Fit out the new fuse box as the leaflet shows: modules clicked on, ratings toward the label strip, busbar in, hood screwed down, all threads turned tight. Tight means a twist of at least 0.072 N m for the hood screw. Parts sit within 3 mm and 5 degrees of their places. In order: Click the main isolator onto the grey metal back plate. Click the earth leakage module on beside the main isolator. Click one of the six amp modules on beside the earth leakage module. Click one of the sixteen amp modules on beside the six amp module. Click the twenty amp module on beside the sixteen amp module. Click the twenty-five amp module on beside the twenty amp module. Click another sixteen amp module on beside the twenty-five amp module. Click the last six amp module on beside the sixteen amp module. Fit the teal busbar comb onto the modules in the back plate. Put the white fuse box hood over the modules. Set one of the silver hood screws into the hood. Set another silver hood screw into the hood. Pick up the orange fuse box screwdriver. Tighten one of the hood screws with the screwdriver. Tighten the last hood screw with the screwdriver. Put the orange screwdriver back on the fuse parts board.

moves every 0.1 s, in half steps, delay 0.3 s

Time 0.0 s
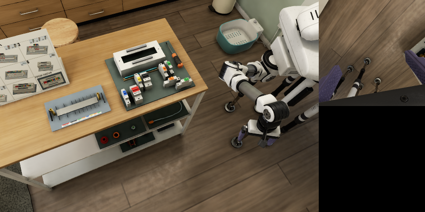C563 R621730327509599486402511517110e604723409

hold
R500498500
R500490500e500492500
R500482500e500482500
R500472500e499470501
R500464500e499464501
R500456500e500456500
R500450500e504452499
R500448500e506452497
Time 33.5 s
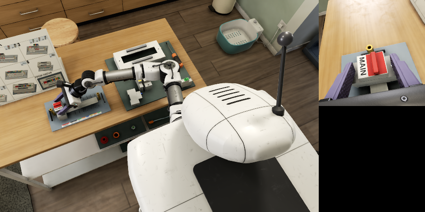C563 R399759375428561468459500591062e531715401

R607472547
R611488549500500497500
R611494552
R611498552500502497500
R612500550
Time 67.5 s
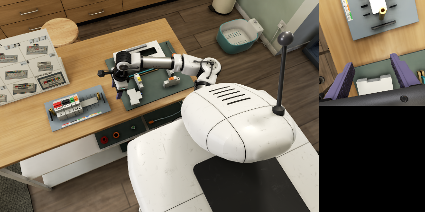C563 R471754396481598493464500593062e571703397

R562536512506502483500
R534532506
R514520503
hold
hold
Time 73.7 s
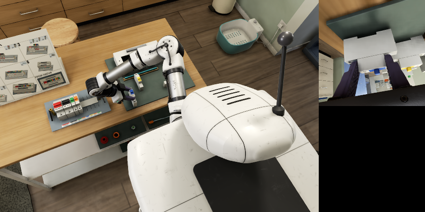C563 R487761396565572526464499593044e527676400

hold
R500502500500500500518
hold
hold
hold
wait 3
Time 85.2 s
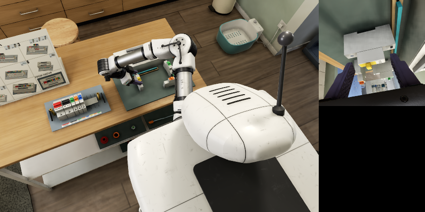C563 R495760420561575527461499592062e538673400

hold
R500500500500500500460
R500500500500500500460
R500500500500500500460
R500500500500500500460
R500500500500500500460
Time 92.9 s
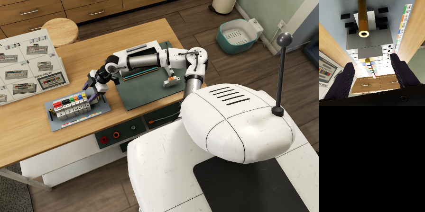C563 R434753390440576474551510414062e558692401

R575496523554422509500
R572498523552422508500
R569500523551422507500
R566500520547420505500
R563502520545418504500
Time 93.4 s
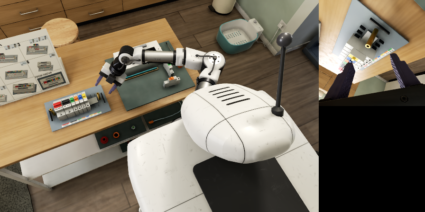C563 R455747396449583477586546476062e574693395

R563502520544418505500
R563502520542416504500
R563500520541416502500
R560500520538414502500
R560500520535414499500
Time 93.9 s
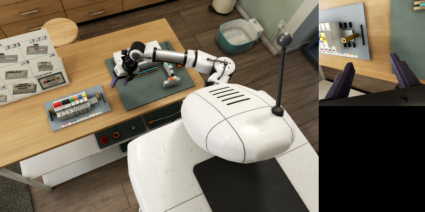C563 R472748402460590482571543555062e583695391

R560500520533412499500
R562500518533412499500
R563500520531412498500
R563500520527410496500
R563500520526408495500
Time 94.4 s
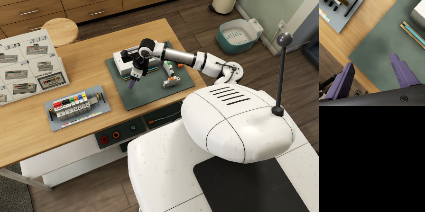C563 R488748407471595487508516598062e591696386

R567500521523410495500
R569498520521410493500
R572498523520408492500
R575500523517408492500
R579502524514408492500
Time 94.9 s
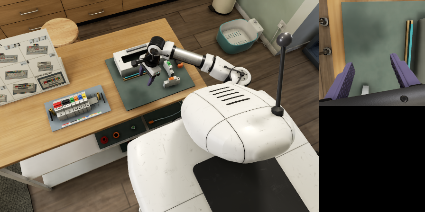C563 R505748412482598493435494575062e598696380

R584502527513408490500
R587504527510414490500
R586508526507426490500
R568514518506450492500
R544516514503472494500
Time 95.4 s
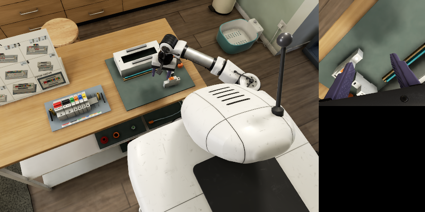C563 R525748418493600498400494502062e606695372

R520512506
hold
hold
hold
R500516500
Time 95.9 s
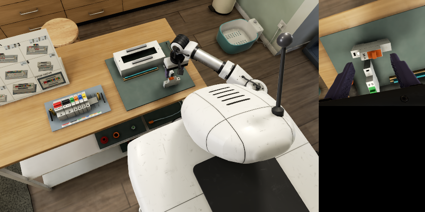C563 R539750422500600501407500463062e611696366

R500534500
R500546500500502500500
R499548501e501530499
R497542500e501528499
R500532500e499520499
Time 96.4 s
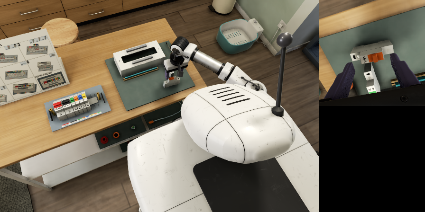C563 R540755422500600501407500464062e611697366

R500516500
hold
hold
R500500500
R500500500500500500460
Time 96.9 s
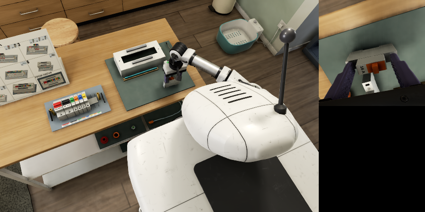C563 R539763422500600501407500464062e611702366

R500500500500500500460
R500500500500500500460
hold
R500500500500500500460
R500498500500500500490
R500494500500500500490
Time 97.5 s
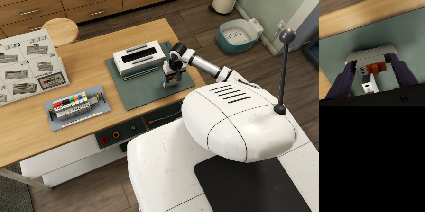C563 R539763422500600501407500464054e611703366

R497474500500500500490
R493446498500502500500
R477418494500510500500
R458404488500520500500
R431412477500530500500
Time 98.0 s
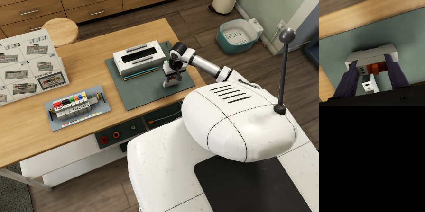C563 R539761422500600501407500464044e611702366

R409432471500536500500
R395458468500542500500
R386476468500546500500
R383490465499550501500
R383496465499552501500
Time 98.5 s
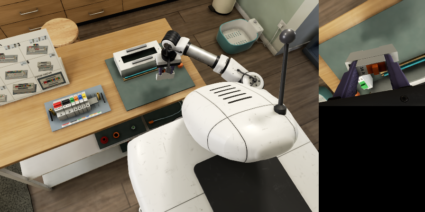C563 R526741418500600501401500484044e605690373

R383500465500554500500
R383500465501556501500
R383500465501556501500
R383500465501554501500
R383500465500554500500e390496536
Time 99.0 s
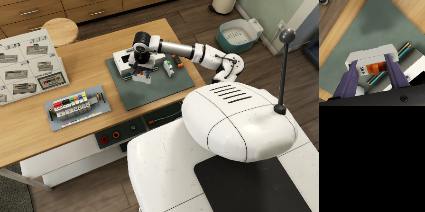C563 R496738409500600500404500528044e584684389

R383500465500552503500e388496528
R383506465500550503500
R385514467501546501500
R389530468500540500500
R399548470500536500500
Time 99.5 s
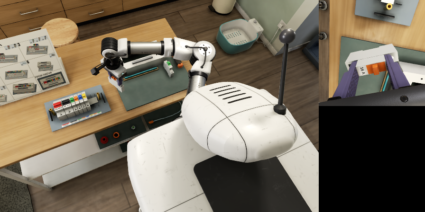C563 R466738400500600500428500569044e556681400

R421568476501528501500
R445578483501518501500
R469568491
R487550496
R497526500
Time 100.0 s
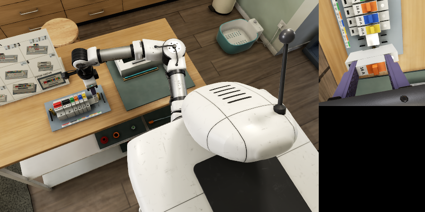C563 R439747392500600500456500590044e529683402

R500510500
hold
hold
R500504500
R499508499
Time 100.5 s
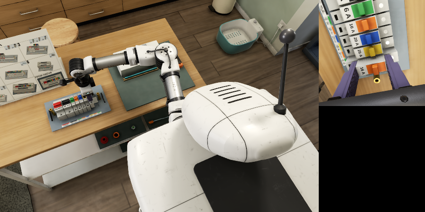C563 R435758391500600500459500591044e524689402

R499512499
R500512500
R500514500
R500516500
hold
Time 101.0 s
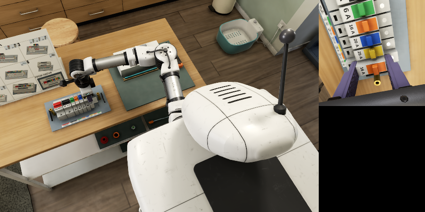C563 R434760391500600500459500591044e524690402

R500504500
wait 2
R500508500
R500514500
R500522500
R500528500
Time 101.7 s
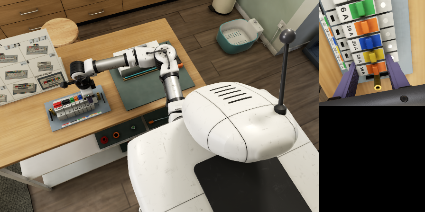C563 R434763391500600500459500591044e523691402

R500528500
hold
R500518500
R500508500
R500502500
R500498500
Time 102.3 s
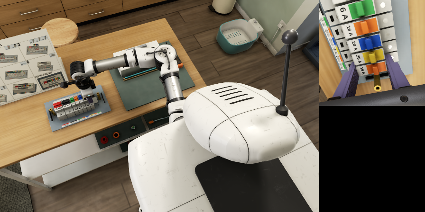C563 R434763391499600500459500591044e523692402

R500496500
hold
hold
R500496500500500500518
hold
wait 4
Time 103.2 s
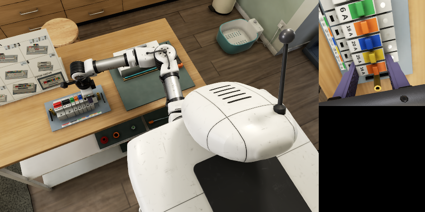C563 R434763391499600500459500591044e524691402

hold
hold
R508476503
R520452509
R546440525
R574446540
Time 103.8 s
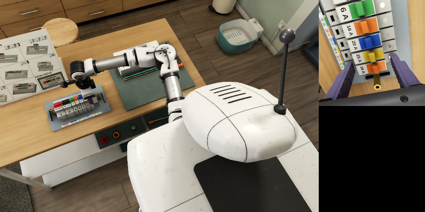C563 R434762391499600500459500591062e524691402

R597460551
R605476554
R606488556e606500492
R606494556
R608498557
